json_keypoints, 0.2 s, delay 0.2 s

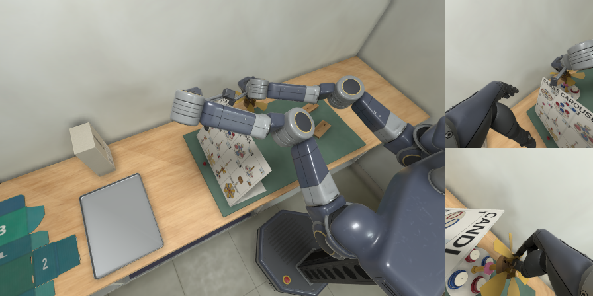R 694 -13 235, 3 -35 -93, 97 -20 11, 0, tips 15 39 124, 16 54 126, 7 45 63, -10 43 56, -22 42 51. L 601 291 418, 2 -23 -97, -93 35 -10, 96, tips 15 12 123, 21 -106 124, 4 -106 125, -13 -107 122, -28 -104 102. Base. Camera 198 537 981, 39 -33 -86, -60 -80 4
{"right": {"points": [689.7, 29.4, 347.4, 684.0, -10.9, 234.1, 703.4, -15.0, 236.3], "thumb": [14.7, 39.1, 123.9], "index": [16.2, 54.2, 125.6], "middle": [6.5, 45.4, 63.0], "ring": [-10.5, 42.9, 55.5], "little": [-22.0, 41.8, 50.6]}, "left": {"points": [599.0, 318.4, 534.3, 547.5, 311.1, 411.6, 655.4, 270.4, 423.5], "thumb": [15.1, 12.0, 123.1], "index": [21.1, -105.7, 124.2], "middle": [4.0, -106.2, 125.3], "ring": [-12.5, -106.9, 121.6], "little": [-28.1, -104.4, 102.2]}, "base": [0.0, 0.0, 0.000]}

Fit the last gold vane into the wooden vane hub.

{"right": {"points": [690.4, 30.4, 343.6, 683.8, -10.4, 230.5, 703.5, -14.3, 232.6], "thumb": [16.0, 48.0, 120.9], "index": [17.4, 45.2, 122.5], "middle": [6.5, 44.5, 63.6], "ring": [-10.7, 43.2, 55.3], "little": [-21.6, 41.8, 50.5]}, "left": {"points": [599.0, 318.3, 534.3, 547.5, 311.3, 411.6, 655.4, 270.6, 423.4]}}
